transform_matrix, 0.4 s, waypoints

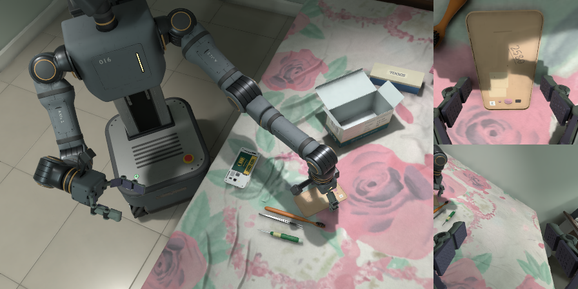R 634 -59 340, 63 76 -13, 71 -50 50, 106. L 634 466 12, -1 13 -99, -100 -10 -1, 96. Camera 1153 73 1204, -57 10 -82, 32 94 -11
right matrix: -0.315 0.706 0.634 0.634 0.405 -0.504 0.762 -0.059 0.858 0.497 -0.128 0.340; gripper: 0.106
left matrix: 0.099 -0.995 -0.007 0.634 -0.986 -0.099 0.132 0.466 -0.132 -0.006 -0.991 0.012; gripper: 0.096

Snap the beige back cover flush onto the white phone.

right matrix: -0.315 0.706 0.634 0.634 0.405 -0.504 0.763 -0.059 0.858 0.497 -0.127 0.340
left matrix: 0.099 -0.995 -0.007 0.634 -0.985 -0.099 0.138 0.466 -0.138 -0.007 -0.990 0.011; gripper: 0.075
